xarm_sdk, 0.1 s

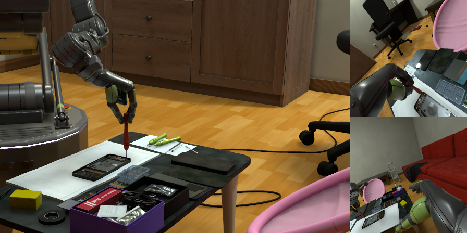R 580 -169 519, 6 86 -50, 97 6 22, 96, tips 15 -12 123, 21 106 124, 4 106 125, -13 107 122, -28 104 102. L 554 294 392, 4 13 -99, 28 -95 -12, 0, tips 14 -41 124, 25 -57 126, 6 -51 124, -11 -43 56, -22 -42 51. Camera 1878 70 796, -93 25 -28, 25 97 2
right.set_servo_cartesian([579.7, -169.3, 518.7, 156.1, -56.8, 114.0])
right.set_gripper_position(850)
right.move_thumb(14.9, -12.0, 123.1)
right.move_index(21.1, 105.6, 124.2)
right.move_middle(3.9, 106.3, 125.3)
right.move_ring(-12.5, 106.7, 121.6)
right.move_little(-28.1, 104.3, 102.2)
left.set_servo_cartesian([553.6, 294.2, 392.0, -173.2, -4.2, 15.7])
left.set_gripper_position(0)
left.move_thumb(13.8, -41.0, 123.8)
left.move_index(24.6, -56.6, 126.0)
left.move_middle(6.2, -51.0, 124.2)
left.move_ring(-10.6, -43.4, 55.8)
left.move_little(-22.1, -41.8, 51.1)

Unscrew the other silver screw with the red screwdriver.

right.set_servo_cartesian([579.6, -169.2, 518.8, 156.0, -56.8, 114.1])
left.set_servo_cartesian([553.8, 294.4, 392.1, -173.1, -4.2, 25.2])
left.move_thumb(17.5, -49.3, 121.0)
left.move_index(22.1, -47.6, 122.8)
left.move_middle(6.2, -49.5, 123.2)
left.move_ring(-10.8, -43.6, 55.5)
left.move_little(-21.6, -41.8, 51.1)
